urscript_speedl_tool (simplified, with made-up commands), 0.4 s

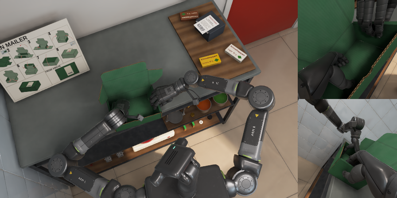R -8 1275 541, -39 91 -13, -86 -42 -30, 12, tips 17 35 123, 23 61 126, 5 62 126, -12 62 122, -27 63 110. L -164 1313 515, 0 100 -3, -4 -3 -100, 59, tips 15 -9 125, 21 -84 125, 4 -82 125, -12 -85 122, -27 -87 110. Base. Camera 2191, -4 91 41, 100 4 0

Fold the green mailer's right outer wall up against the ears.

right: speedl(in_tool([0.002, -0.004, 0.020, 0.66, 0.01, 0.00]), a=5)
right: rq_move(255)
right: set_thumb([0.000, 0.000, 0.000])
right: set_index([0.000, 0.000, 0.000])
right: set_middle([0.000, 0.000, 0.000])
right: set_ring([0.000, 0.000, 0.000])
right: set_little([0.000, 0.000, 0.000])
left: speedl(in_tool([0.001, 0.001, 0.000, 0.00, 0.00, 0.00]), a=5)
left: rq_move(99)
left: set_thumb([0.000, 0.000, 0.000])
left: set_index([0.000, 0.000, 0.000])
left: set_middle([0.000, -0.003, 0.000])
left: set_ring([0.000, 0.000, 0.000])
left: set_little([0.000, 0.000, 0.000])
set_base([0.000, 0.000, 0.000])
